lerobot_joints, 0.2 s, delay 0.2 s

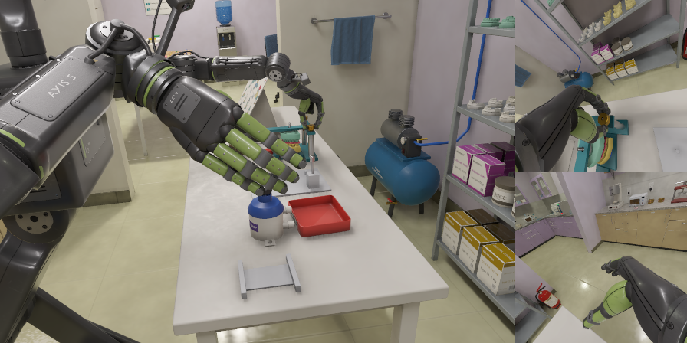R joints 93 80 -62 142 55 -106 141, 418 -345 328, 73 18 -66, 24 -97 0, 96, tips 15 -12 123, 21 106 124, 4 106 125, -13 107 122, -28 104 102. L joints 84 48 -83 72 55 -66 56, 651 367 122, 3 -1 -100, -91 -42 -2, 17, tips 9 -28 124, 28 -56 126, 12 -64 126, -10 -42 61, -21 -41 56. Torso joints 435. Base. Camera 355 -784 497, 9 91 -41, 99 -13 -6
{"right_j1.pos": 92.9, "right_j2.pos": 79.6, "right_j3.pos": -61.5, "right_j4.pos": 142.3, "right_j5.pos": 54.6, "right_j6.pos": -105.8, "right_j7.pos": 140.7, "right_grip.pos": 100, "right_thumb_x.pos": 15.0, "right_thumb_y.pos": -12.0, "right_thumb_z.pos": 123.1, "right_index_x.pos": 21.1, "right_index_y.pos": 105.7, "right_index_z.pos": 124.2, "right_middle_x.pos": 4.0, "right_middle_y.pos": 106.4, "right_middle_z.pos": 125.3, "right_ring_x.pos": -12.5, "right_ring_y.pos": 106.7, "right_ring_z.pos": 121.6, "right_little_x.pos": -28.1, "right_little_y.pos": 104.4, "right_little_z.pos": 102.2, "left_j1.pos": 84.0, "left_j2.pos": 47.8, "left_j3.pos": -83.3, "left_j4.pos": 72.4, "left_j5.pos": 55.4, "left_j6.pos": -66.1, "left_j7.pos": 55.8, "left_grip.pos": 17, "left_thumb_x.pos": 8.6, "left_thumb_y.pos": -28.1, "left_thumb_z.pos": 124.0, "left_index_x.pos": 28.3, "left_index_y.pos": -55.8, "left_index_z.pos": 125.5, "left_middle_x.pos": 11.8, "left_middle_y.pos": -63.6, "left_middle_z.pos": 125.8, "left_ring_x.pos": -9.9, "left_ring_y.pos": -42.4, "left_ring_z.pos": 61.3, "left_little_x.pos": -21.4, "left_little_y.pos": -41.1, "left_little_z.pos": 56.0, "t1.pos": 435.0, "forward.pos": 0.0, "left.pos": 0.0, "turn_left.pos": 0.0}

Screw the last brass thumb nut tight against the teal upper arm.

{"right_j1.pos": 92.9, "right_j2.pos": 79.6, "right_j3.pos": -61.5, "right_j4.pos": 142.3, "right_j5.pos": 54.6, "right_j6.pos": -105.8, "right_j7.pos": 140.7, "right_grip.pos": 100, "right_thumb_x.pos": 14.9, "right_thumb_y.pos": -12.0, "right_thumb_z.pos": 123.1, "right_index_x.pos": 21.1, "right_index_y.pos": 105.6, "right_index_z.pos": 124.2, "right_middle_x.pos": 3.9, "right_middle_y.pos": 106.3, "right_middle_z.pos": 125.3, "right_ring_x.pos": -12.6, "right_ring_y.pos": 106.7, "right_ring_z.pos": 121.6, "right_little_x.pos": -28.2, "right_little_y.pos": 104.3, "right_little_z.pos": 102.2, "left_j1.pos": 84.0, "left_j2.pos": 47.9, "left_j3.pos": -83.2, "left_j4.pos": 72.4, "left_j5.pos": 55.4, "left_j6.pos": -66.1, "left_j7.pos": 55.6, "left_grip.pos": 28, "left_thumb_x.pos": 14.3, "left_thumb_y.pos": -22.8, "left_thumb_z.pos": 124.1, "left_index_x.pos": 28.2, "left_index_y.pos": -63.6, "left_index_z.pos": 125.5, "left_middle_x.pos": 5.1, "left_middle_y.pos": -65.8, "left_middle_z.pos": 125.0, "left_ring_x.pos": -9.9, "left_ring_y.pos": -42.4, "left_ring_z.pos": 61.4, "left_little_x.pos": -21.9, "left_little_y.pos": -41.1, "left_little_z.pos": 56.0, "t1.pos": 435.0, "forward.pos": 0.0, "left.pos": -0.1, "turn_left.pos": 0.0}
